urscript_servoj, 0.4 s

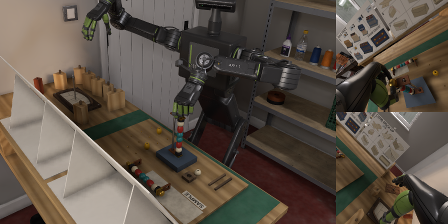R joints 123 71 -75 103 -89 101 -148, 417 -365 402, 0 0 -100, 100 0 0, 96, tips 15 -12 123, 21 106 124, 4 106 125, -13 107 122, -28 104 102. L joints 106 47 -94 114 69 -79 70, 502 167 220, 1 1 -100, -100 -2 -1, 8, tips 18 -30 107, 18 -63 108, 7 -43 65, -10 -41 58, -21 -41 53. Torso joints 425. Base. Camera 1345 712 817, -70 -51 -50, -61 79 5
servoj([2.1435, 1.2391, -1.3172, 1.7927, -1.5535, 1.7564, -2.5896]) # right
rq_move(0) # right
set_thumb([0.015, -0.012, 0.123]) # right
set_index([0.021, 0.106, 0.124]) # right
set_middle([0.004, 0.106, 0.125]) # right
set_ring([-0.013, 0.107, 0.122]) # right
set_little([-0.028, 0.104, 0.102]) # right
servoj([1.8557, 0.8282, -1.6349, 1.9884, 1.1957, -1.3860, 1.2151]) # left
rq_move(233) # left
set_thumb([0.018, -0.030, 0.107]) # left
set_index([0.018, -0.063, 0.108]) # left
set_middle([0.007, -0.043, 0.065]) # left
set_ring([-0.010, -0.041, 0.058]) # left
set_little([-0.021, -0.041, 0.053]) # left
set_torso([0.425])
set_base([0.000, 0.000, 0.0000])

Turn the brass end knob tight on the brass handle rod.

servoj([2.1419, 1.2399, -1.3180, 1.7938, -1.5543, 1.7548, -2.5894]) # right
servoj([1.7945, 0.9329, -1.5814, 1.9002, 1.4589, -1.1026, 0.4762]) # left
rq_move(255) # left
set_thumb([0.018, -0.038, 0.103]) # left
set_index([0.019, -0.052, 0.103]) # left
set_middle([0.007, -0.045, 0.063]) # left
set_ring([-0.010, -0.042, 0.057]) # left
set_little([-0.022, -0.042, 0.050]) # left
set_base([0.000, 0.000, 0.0002])
